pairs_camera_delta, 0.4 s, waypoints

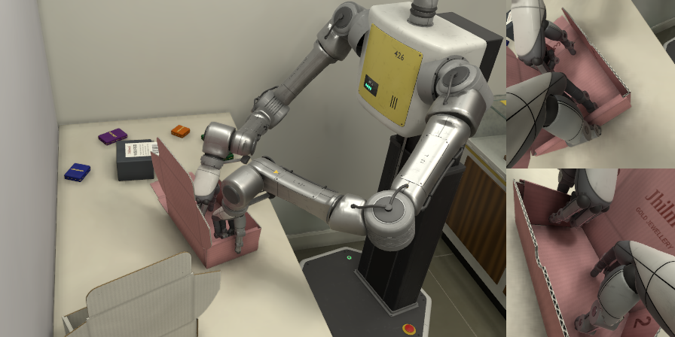R -134 139 1540, -8 81 58, -35 52 -78, 49, tips 11 5 134, 16 93 135, 7 47 78, -11 44 70. L -47 204 1422, 11 94 33, 51 23 -83, 0, tips 16 -38 134, 28 -62 137, 7 -47 80, -11 -43 71. Base. Camera 1037, 7 -81 -58

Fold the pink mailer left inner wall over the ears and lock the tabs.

R: position x=+0 y=+11 z=+11 rotation rx=+0.2 ry=+0.4 rz=-0.2 grip=+3 thumb thumb_x=+0 thumb_y=+0 thumb_z=+1 index index_x=+0 index_y=+3 index_z=+1 middle middle_x=+0 middle_y=+0 middle_z=-1 ring ring_x=+0 ring_y=+0 ring_z=-1 | L: position x=+0 y=+1 z=+0 rotation rx=-0.1 ry=+0.4 rz=-0.1 grip=+8 thumb thumb_x=-1 thumb_y=+3 thumb_z=+0 index index_x=-3 index_y=-10 index_z=+0 ring ring_x=+0 ring_y=+0 ring_z=+0 | base forward=+0 left=+0 turn_left=+0.0
